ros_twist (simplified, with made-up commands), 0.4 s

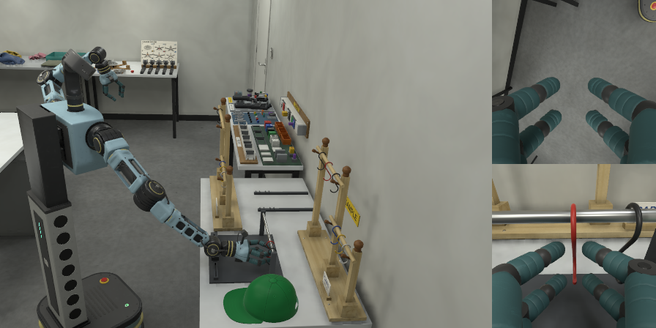R 416 -795 64, 78 -60 -17, -61 -79 -1, 15, tips 19 -16 131, 19 15 131, -19 16 131, -19 -15 131. L 373 268 453, 34 -7 -94, -92 21 -34, 25, tips 18 21 131, 19 -21 131, -19 -21 131, -19 20 131. Base. Camera -606 -1681 1060, 64 65 -42, 73 -69 5

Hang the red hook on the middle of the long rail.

right_twist: {linear: {x: -0.001, y: 0.001, z: 0.003}, angular: {x: 0.00, y: 0.00, z: 0.00}}
right_gripper: {position: 0.010}
right_thumb: {thumb_x: 0.000, thumb_y: 0.010, thumb_z: 0.000}
right_index: {index_x: 0.000, index_y: -0.013, index_z: 0.000}
right_middle: {middle_x: 0.000, middle_y: -0.015, middle_z: 0.000}
right_ring: {ring_x: 0.000, ring_y: 0.015, ring_z: 0.000}
left_twist: {linear: {x: 0.000, y: 0.000, z: 0.000}, angular: {x: 0.00, y: 0.00, z: 0.00}}
left_gripper: {position: 0.026}
left_thumb: {thumb_x: 0.000, thumb_y: 0.000, thumb_z: 0.000}
left_index: {index_x: 0.000, index_y: 0.000, index_z: 0.000}
left_middle: {middle_x: 0.000, middle_y: 0.000, middle_z: 0.000}
left_ring: {ring_x: 0.000, ring_y: 0.000, ring_z: 0.000}
cmd_vel: {linear: {x: 0.000, y: 0.000}, angular: {z: 0.000}}
